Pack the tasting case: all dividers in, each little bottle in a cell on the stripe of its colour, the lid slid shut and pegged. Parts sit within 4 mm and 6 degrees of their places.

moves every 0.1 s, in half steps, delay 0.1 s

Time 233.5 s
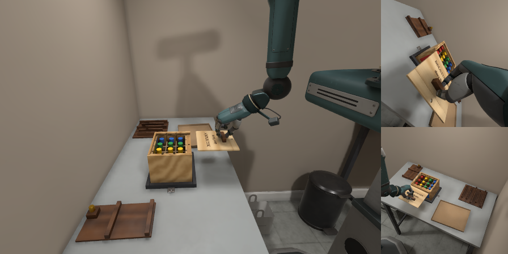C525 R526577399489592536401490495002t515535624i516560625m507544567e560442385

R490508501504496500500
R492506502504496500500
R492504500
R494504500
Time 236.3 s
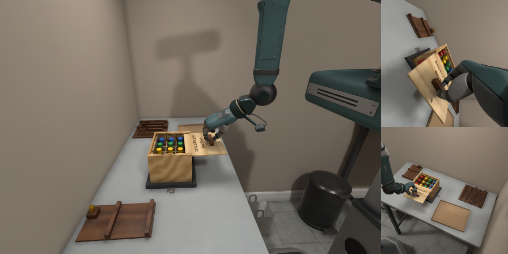C525 R513580398484590540402489486003t515535624i516560625m507544567e556446383

R424498493500494500500
R418498495500494502500t501507498i500497499
R422500495500494500500
R428500496500494500500i500496499
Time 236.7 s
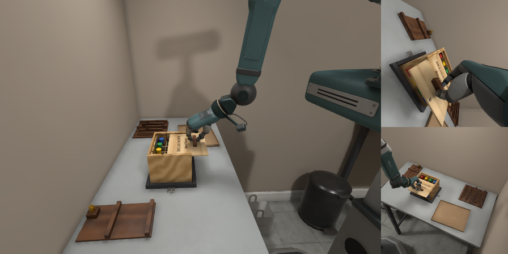C525 R500580398482590540402489482003t516534624i516559625m507544567e554448381

R444498497i501495499
R462500496t500504499i501496499
R476500497t500501500i500498500
R482500497500498500500t500499500i500501500
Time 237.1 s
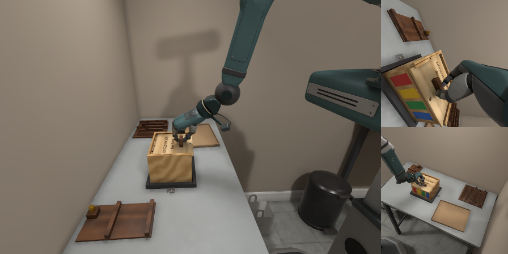C525 R487580397481590539403489479003t516534624i516560626m507544567e552451379

R488500497t500497500i499503500
Rt500495500i500505500
R500500500t499495500i499506500m500499503
Rt499496500i500504500m500499505
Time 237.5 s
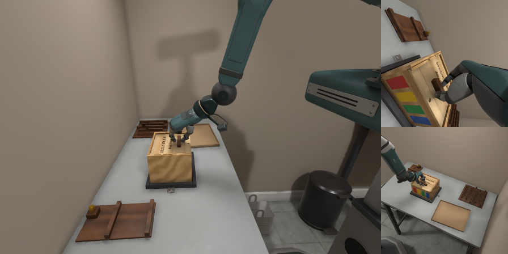C525 R485580397481590539403489478008t516530625i515562626m507544567e552451379

Rt499498500m500500505
R500496500m500499503
R500482500m499500502
R500468500m499500502
